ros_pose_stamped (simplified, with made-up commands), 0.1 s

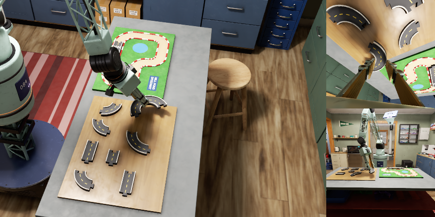R 710 -98 94, 30 36 -88, -77 63 0, 44. Camera 903 -1192 1262, -6 67 -74, 99 14 5
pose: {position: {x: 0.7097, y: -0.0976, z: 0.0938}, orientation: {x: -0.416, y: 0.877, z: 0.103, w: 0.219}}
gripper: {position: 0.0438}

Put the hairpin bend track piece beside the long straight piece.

pose: {position: {x: 0.7019, y: -0.0871, z: 0.0981}, orientation: {x: -0.489, y: 0.838, z: 0.123, w: 0.209}}
gripper: {position: 0.0343}
